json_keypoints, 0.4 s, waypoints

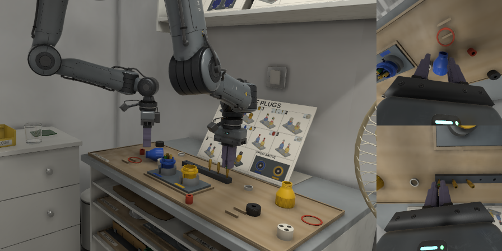R 399 -158 74, 0 -1 -100, -17 98 0, 9. L 298 159 89, 0 -1 -100, 59 81 -1, 44. Base. Camera -390 -792 398, 67 71 -20, 73 -68 6
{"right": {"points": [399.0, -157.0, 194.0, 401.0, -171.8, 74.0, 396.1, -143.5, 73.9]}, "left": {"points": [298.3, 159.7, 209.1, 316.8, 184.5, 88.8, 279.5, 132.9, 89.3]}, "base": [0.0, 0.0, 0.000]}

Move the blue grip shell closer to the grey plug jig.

{"right": {"points": [399.1, -157.0, 194.1, 400.5, -167.5, 74.2, 397.0, -147.8, 74.1]}, "left": {"points": [299.0, 173.3, 195.5, 317.8, 199.7, 75.6, 281.9, 147.2, 75.3]}}
